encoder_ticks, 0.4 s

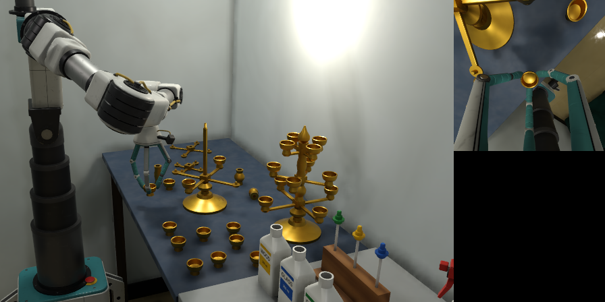R joints 54 70 -79 134 -116 82 55, 279 -222 72, 0 0 -100, -98 -18 0, 32, tips 0 -22 199, 20 11 199, -19 11 199. Torso joints 372. Base. Camera -6 -1597 719, 34 87 -35, 93 -35 2
2668,2839,1153,3575,729,2982,2671,32,0,-22,199,20,11,199,-19,11,199,372,0,0,2048

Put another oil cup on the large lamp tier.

2711,2806,1198,3561,794,3042,2760,17,0,-13,196,7,4,195,-8,4,195,372,0,0,2048
